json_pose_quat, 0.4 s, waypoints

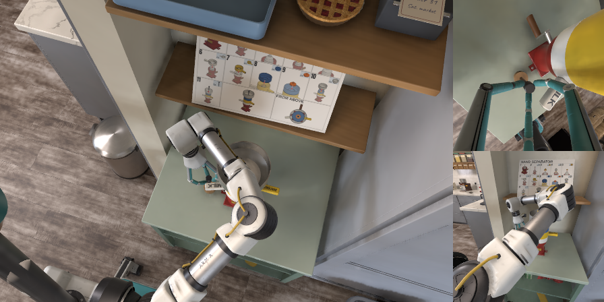R 571 -194 121, -8 -28 -96, -87 -46 20, 22, tips 0 -17 200, 16 10 200, -14 9 200. Base. Camera 171 -391 1474, 36 11 -93, 30 -96 0
{"arm": {"position": [0.571, -0.194, 0.121], "rotation": [0.142, 0.852, -0.502, 0.038], "gripper": 0.022, "thumb": [0.000, -0.017, 0.200], "index": [0.016, 0.010, 0.200], "middle": [-0.014, 0.009, 0.200]}, "base": [0.000, 0.000, 0.000]}

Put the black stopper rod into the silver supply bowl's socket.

{"arm": {"position": [0.570, -0.194, 0.126], "gripper": 0.004, "thumb": [0.000, -0.001, 0.195], "index": [-0.001, 0.000, 0.193], "middle": [0.005, -0.003, 0.192]}}
